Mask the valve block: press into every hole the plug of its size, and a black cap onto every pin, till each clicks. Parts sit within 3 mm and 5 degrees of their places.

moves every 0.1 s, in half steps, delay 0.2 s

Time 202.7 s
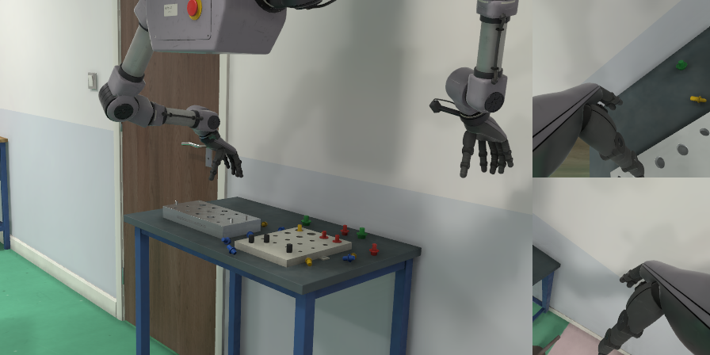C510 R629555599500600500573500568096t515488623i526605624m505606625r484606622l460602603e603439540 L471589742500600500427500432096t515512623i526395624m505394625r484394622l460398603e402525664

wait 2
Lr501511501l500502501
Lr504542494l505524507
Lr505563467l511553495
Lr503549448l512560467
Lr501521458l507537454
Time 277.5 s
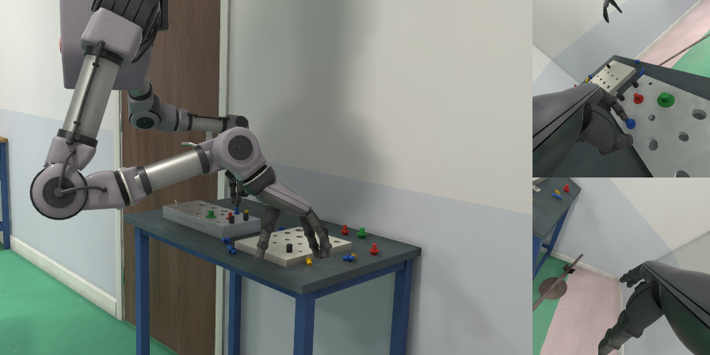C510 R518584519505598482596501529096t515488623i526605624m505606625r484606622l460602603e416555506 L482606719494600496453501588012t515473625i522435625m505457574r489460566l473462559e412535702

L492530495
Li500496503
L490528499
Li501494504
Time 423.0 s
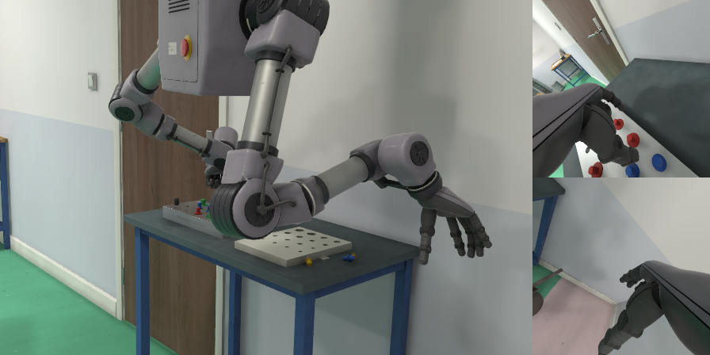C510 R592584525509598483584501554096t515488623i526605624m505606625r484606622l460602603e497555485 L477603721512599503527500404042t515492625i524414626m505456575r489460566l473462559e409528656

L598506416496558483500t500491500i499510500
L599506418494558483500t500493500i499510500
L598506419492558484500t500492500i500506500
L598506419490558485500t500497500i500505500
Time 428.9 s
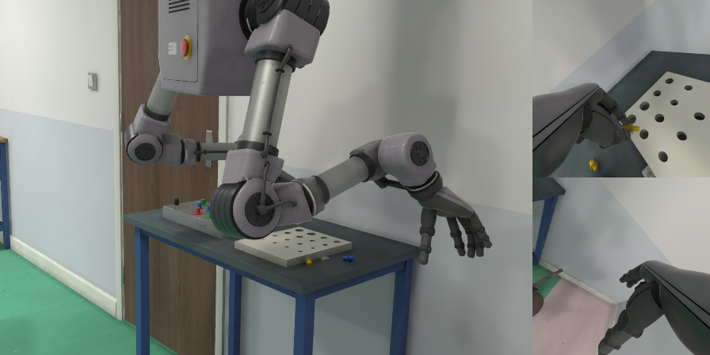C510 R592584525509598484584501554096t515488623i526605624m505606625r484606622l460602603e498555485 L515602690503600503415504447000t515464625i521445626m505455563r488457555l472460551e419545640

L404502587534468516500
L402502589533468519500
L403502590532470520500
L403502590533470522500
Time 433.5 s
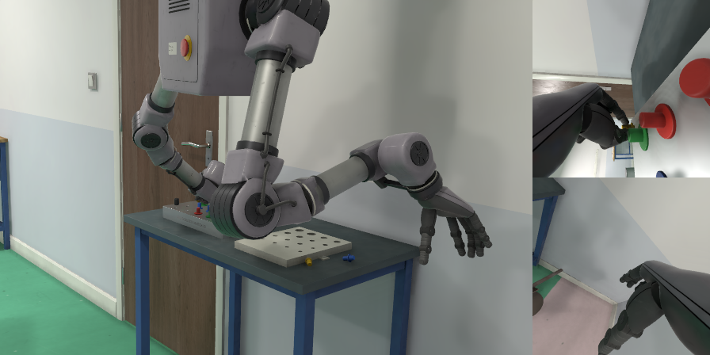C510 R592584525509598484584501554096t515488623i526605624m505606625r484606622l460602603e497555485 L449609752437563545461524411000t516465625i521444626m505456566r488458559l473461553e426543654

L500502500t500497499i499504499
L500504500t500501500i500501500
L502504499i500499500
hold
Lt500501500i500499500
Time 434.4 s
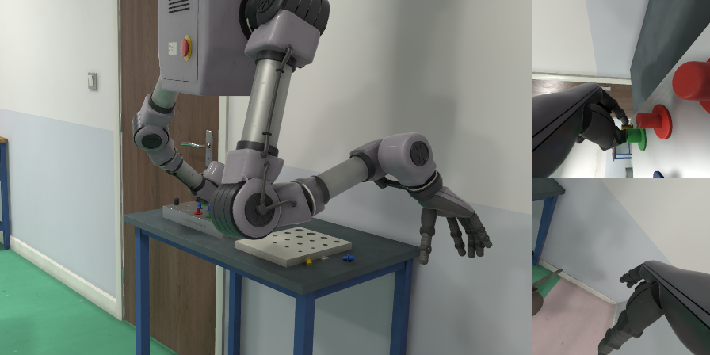C510 R592584525509598484584501554096t515488623i526605624m505606625r484606622l460602603e497555485 L449608752437564543462523410005t516468625i522440626m505456566r488458559l473461553e425542654

L502482503487458473500t499503499m500500506r500501505l500501505
L504490502486448466500t499500499m500500504r500501504
L501492502488446463500
L498494501491446460500l500500501
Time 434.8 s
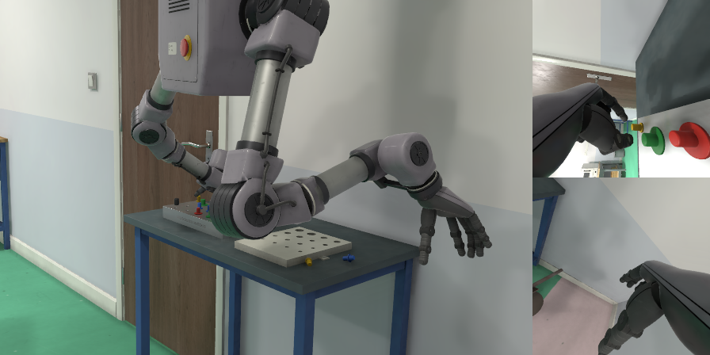C510 R592584525509598484584501554096t515488623i526605624m505606625r484606622l460602603e497555485 L449604751440576525486521403013t515473625i522435626m505456572r489459564l473462558e426539659

L498494501496444460500i500500499m500500501r500500501
L499496498501444461500
L498496497506444461500
L495496496509446461500
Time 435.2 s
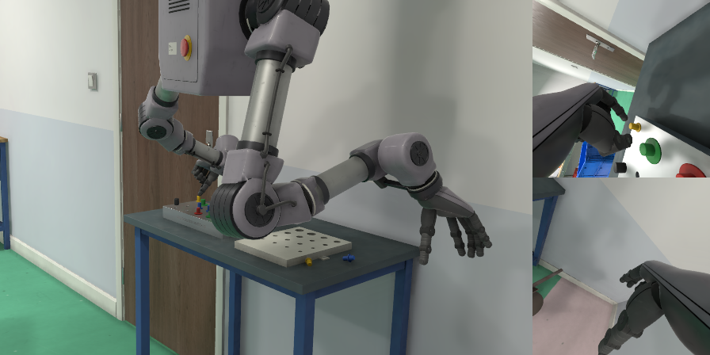C510 R592584525509598484584501554096t515488623i526605624m505606625r484606622l460602603e497555485 L450604750459591501529514405012t515473624i522435626m505457574r489460566l473462559e428536665

L495496496511446462500
L497498495515446464500
L498498494517450468500
L498504494515458476500
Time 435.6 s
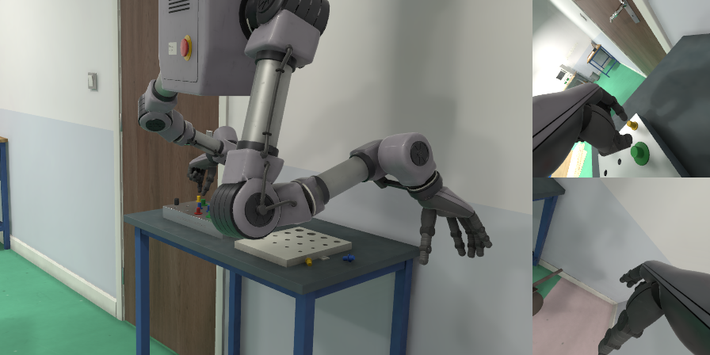C510 R592584525509598484584501554096t515488623i526605624m505606625r484606622l460602603e497555485 L450604749487599497566506425012t515473624i522435625m505456574r489460566l473462559e425530669

L500508496513470482500
L501520494507482488500
L500528493
L500530493
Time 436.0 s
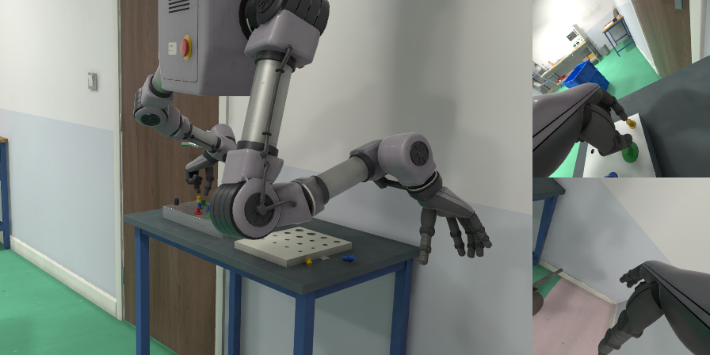C510 R592584525509598484584501554096t515488623i526605624m505606625r484606622l460602603e497555485 L451605749503600506584500446012t515473624i522435625m505456574r489460566l473462559e424529669

L502532492i500498501
L504532488
Li500494503
Li500492504
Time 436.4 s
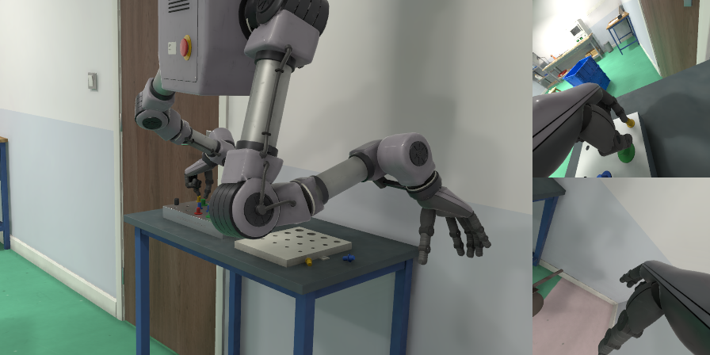C510 R592584526509598484584501554096t515488623i526605624m505606625r484606622l460602603e497555485 L450607749503600508585502448010t515473624i522439623m505456574r489460566l473462559e425532667

Li501491504
Li501490504
Li501489504
Li501488504
Li501487504
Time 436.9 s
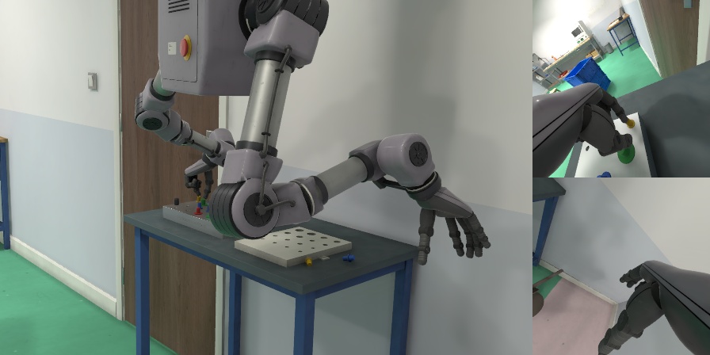C510 R592585526509598484584501554096t515488623i526605624m505606625r484606622l460602603e497555485 L450607749502600509585503448010t515473624i522439624m505456574r489460566l473462559e425532667

Li501486504
Li501485504
Li501485504
hold
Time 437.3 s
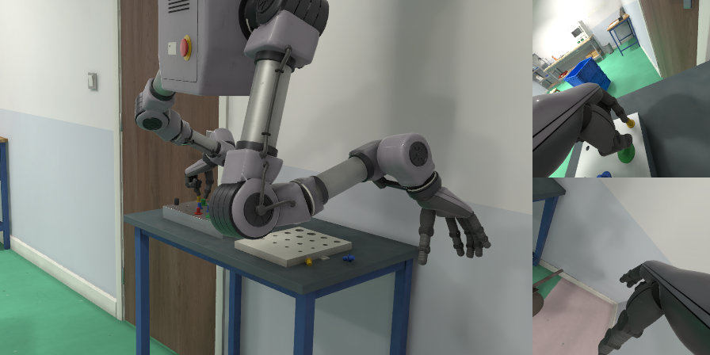C510 R592584526509598484584501554096t515488623i526605624m505606625r484606622l460602603e497555485 L450607749502600509585503448010t515473624i522438625m505456574r489460566l473462559e425532667

L504520488i501484503
L502502489
L507482486494510499500i501485502
L513464480494522502500
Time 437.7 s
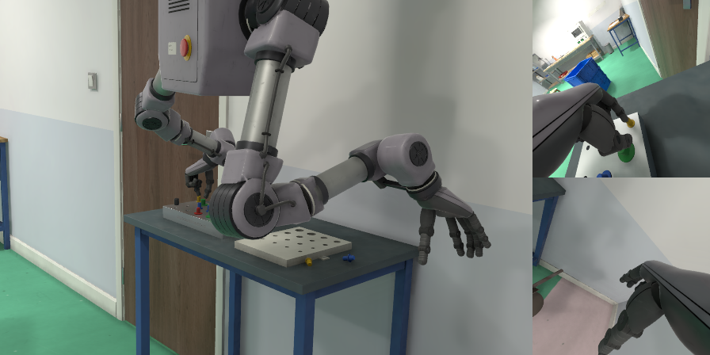C510 R592584525509598484584501554096t515488623i526605624m505606625r484606622l460602603e497556485 L451606748504600508585501447013t515473624i522432627m505456574r489460566l473462559e424530668

L531464471493538504500i499505499
L547480455494554509500i499511498
L554500444495562510500i499511498
L558506442495564510500
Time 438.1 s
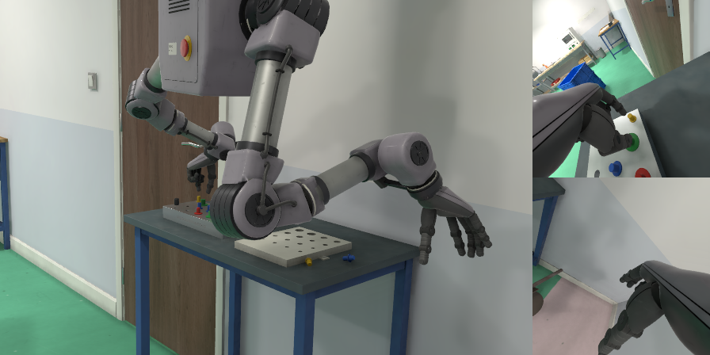C510 R592584525509598484584501554096t515488623i526605624m505606625r484606622l460602603e497555485 L455600743502600504574502432017t515473624i523425628m505456574r489460566l473462559e416522669

L557506445495564510500
L557504445498564511500
L556506443500566512500
L556506443500564512500
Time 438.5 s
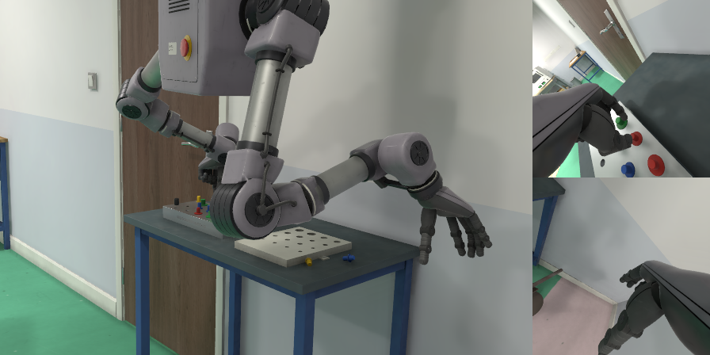C510 R592584525509598484584501554096t515488623i526605624m505606625r484606622l460602603e497555485 L468601730494600503530504405013t515473624i522434626m505456574r489460566l473462559e412525663

L556506443502564511500
L555504446504564510500
L553506442505564508500
L553506442505564508500
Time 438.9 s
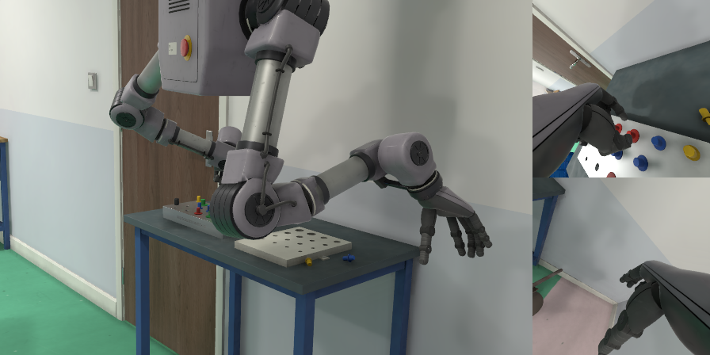C510 R592584525509598484584501554096t515488623i526605624m505606625r484606622l460602603e497555485 L479602718487599509484507402013t515473624i522434626m505456574r489460566l473462559e411531654

L553506442507562507500
L553506442507562507500
L555506441509564506500
L553506442510566505500
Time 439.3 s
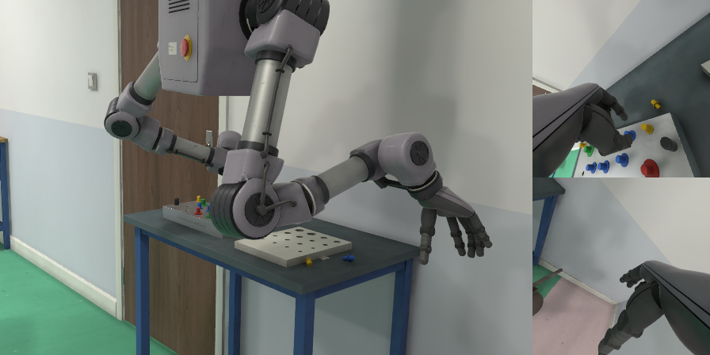C510 R592584525509598483584501554096t515488623i526605624m505606625r484606622l460602603e497555486 L489603708487597519447509416013t515473624i522434626m505456574r489460566l473462559e410537643

L553506442511566502500
L553506442511564502500
L552506443510564501500
L552506443509564499500
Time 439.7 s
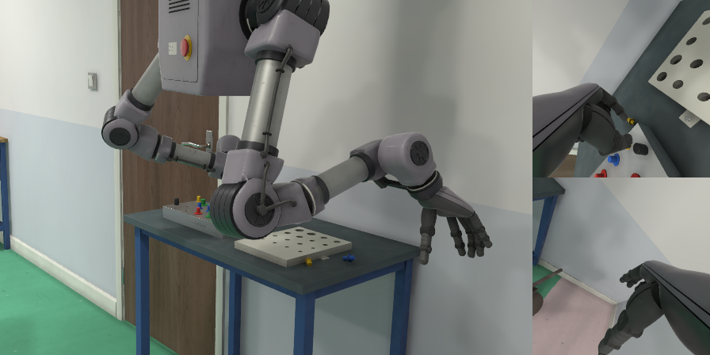C510 R592584525509598483584501554096t515488623i526605624m505606625r484606622l460602603e497555486 L500603696494595531414511450013t515473624i522434626m505456574r489460566l473462559e411542634

L550506444511564498500
L550506444510564496500
L550506444510564496500
L550506444508566495500
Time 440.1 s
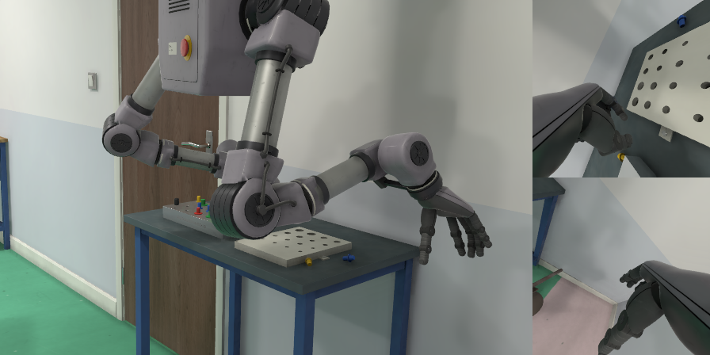C510 R592584525509598483584501554096t515488623i526605624m505606625r484606622l460602603e497555486 L511604685510592539401513494013t515473624i522434626m505456574r489460566l473462559e413545629

L552506443507566493500
L551506446507566493500
L551506446505566492500
L549506447504566491500
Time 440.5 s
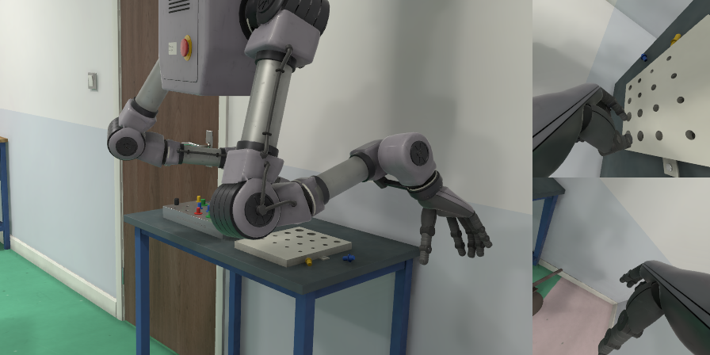C510 R592584525509598483584501554096t515488623i526605624m505606625r484606622l460602603e497555486 L522605673531588537409515539013t515473624i522434626m505456574r489460566l473462559e417547631

L550504449504566491500
L552506448502566489500
L552504448500566488500
L552504448500566488500
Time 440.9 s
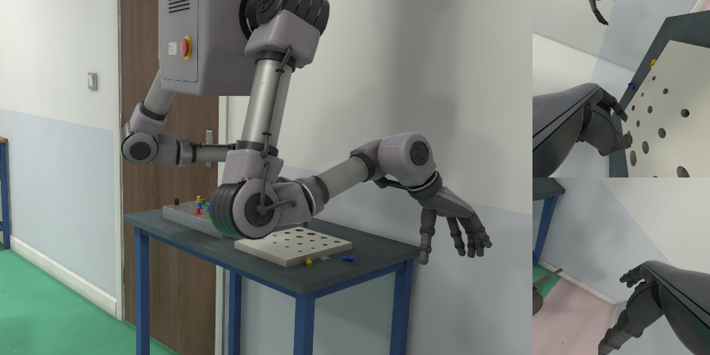C510 R592584525509598483584501554096t515488623i526605624m505606625r484606622l460602603e497555486 L535606661552583521442517580013t515473624i522434626m505456574r489460566l473462559e427551636

L551504451498566489500
L555506448496566490500
L556506450496566490500
L556506450495566489500
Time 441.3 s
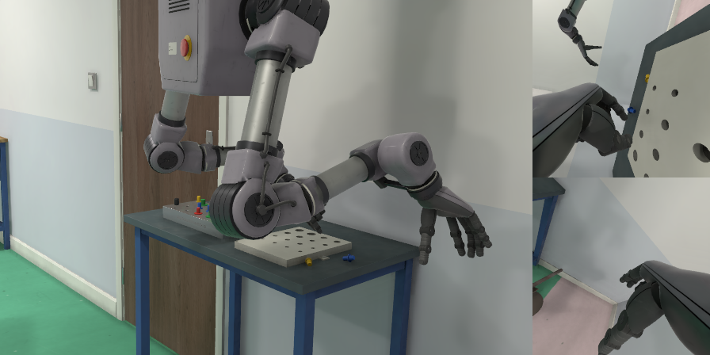C510 R592584525510598483584501554096t515488623i526605624m505606625r484606622l460602603e497555486 L544607651562578498480519596013t515473624i522434626m505456574r489460566l473462559e447557637

L554510454495562492500
L553516457493560493500
L541526464494546494500
L522536479496528498500
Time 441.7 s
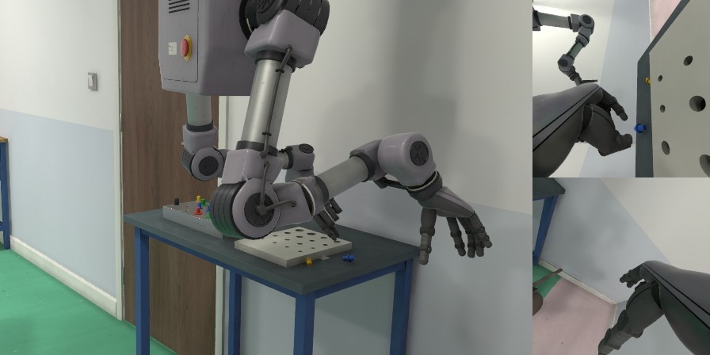C510 R592584525510598483584501554096t515488623i526605624m505606625r484606622l460602603e497555486 L555609639561573468525521595013t515473624i522434626m505456574r489460566l473462559e474559635

L505534490
L501516497501504502500
hold
hold
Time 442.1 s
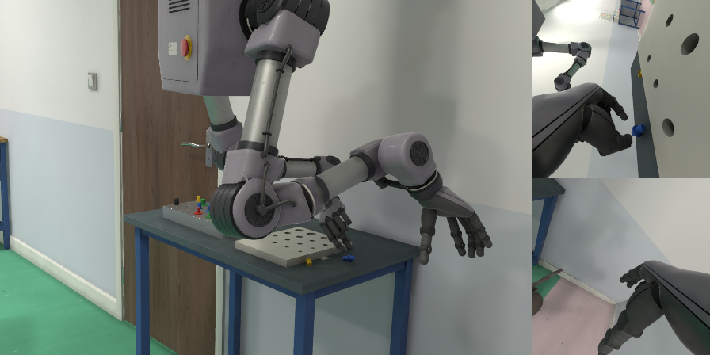C510 R592584525510598483584501554096t515488623i526605624m505606625r484606622l460602603e497555485 L560615635556570456542523588013t515473624i522434626m505456574r489460566l473462559e485557635

hold
hold
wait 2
L500512500
L500524500
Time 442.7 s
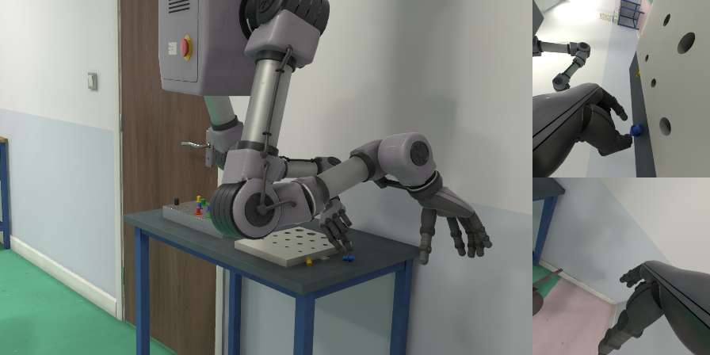C510 R592584525509598484584501554096t515488623i526605624m505606625r484606622l460602603e497555485 L560615635555571456542522588013t515473624i522434626m505456574r489460566l473462559e485557635

L500528500
L501524502
L501514502
L500506500
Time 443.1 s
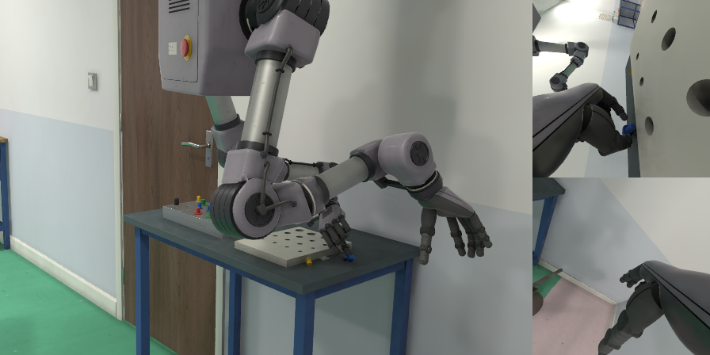C510 R592584525509598484584501554096t515488623i526605624m505606625r484606622l460602603e497555485 L560620635555571456542522588013t515473624i522434626m505456574r489460566l473462559e487556635

hold
Lt501501501
Li500503500
Lt501497501i499506500
Lt501496500i499506499
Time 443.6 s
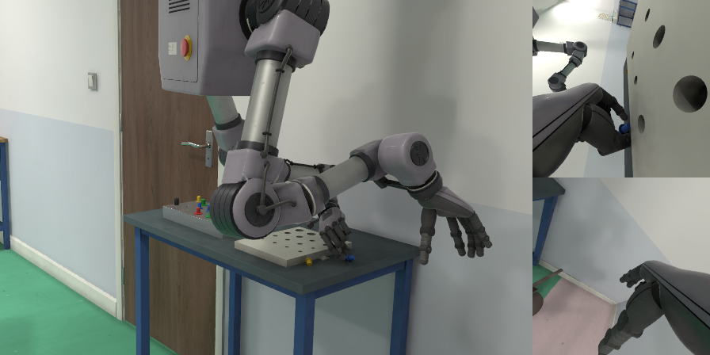C510 R592584525509598484584501554096t515488623i526605624m505606625r484606622l460602603e497555485 L560621635555571456542522588011t514472624i522434626m505456574r489460566l473462559e488556635

Lt501495500i499507500
Lt501494500i499506500
Lt501495500i499505500
Lt501495500i499507500
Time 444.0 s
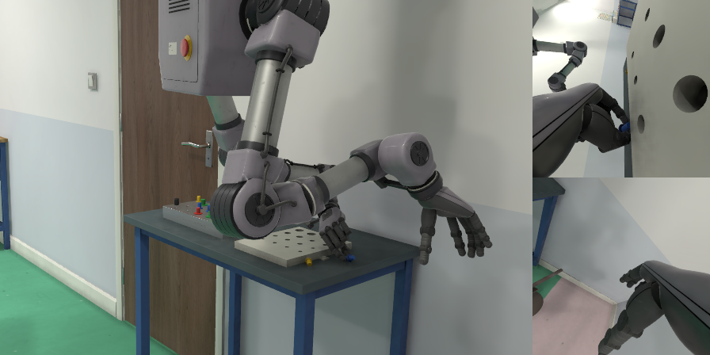C510 R592584525509598484584501554096t515488623i526605624m505606625r484606622l460602603e497555485 L560621635555571456542522588002t514467625i521443626m505456574r489460566l473462559e488556635

Lt502496499i500506498
Lt502492497i499510496m500500497r500500497l500500498
Lt502490496i499510495
L500496500t502493498i500505498m500500497r500500497l500500497
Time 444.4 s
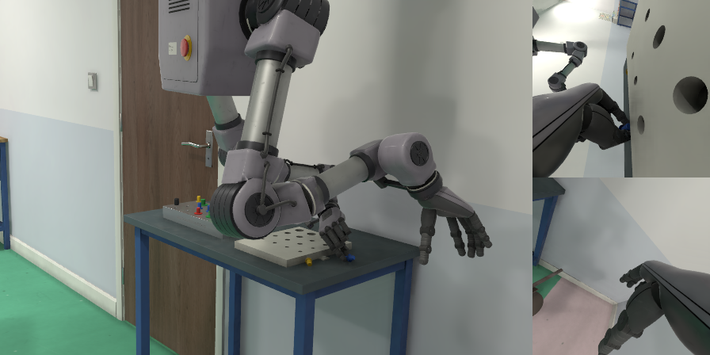C510 R592584525509598484584501554096t515488623i526605624m505606625r484606622l460602603e497555485 L560621635555571456542522588000t514466625i521445626m505456573r489460564l473462558e488556635

L500478500t502494498m500500497r500500497
L500460500m500500497l500500498
L500452500m500500497r500499498l500499498
L500458500i499507497m500500497r500499498
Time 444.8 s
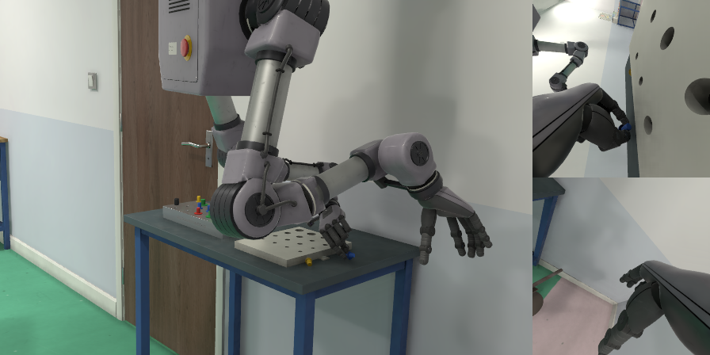C510 R592584525509598484584501554096t515488623i526605624m505606625r484606622l460602603e497555485 L560617635555571456542522588000t514466624i521444626m505456569r489460561l473462556e485557635

L500474500t501492498i499508497r500499498l500499498
Lt501491498i499509497m500499497r500499498l500499498
Lt502494499i500505499r500499498
Lt502495499i500505498m500499500r500500499
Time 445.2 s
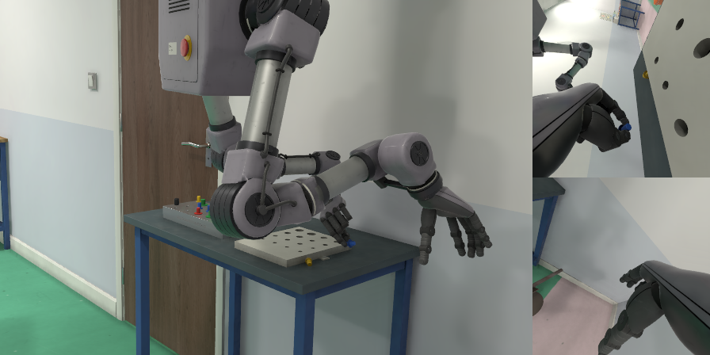C510 R592584525509598484584501554096t515488623i526605624m505606625r484606622l460602603e497555485 L560611635555571456542522588000t513466624i521445626m505456566r488458559l473461553e483557634

Lm500500501r500500501l500500501
Lm500501502
L501500502
hold
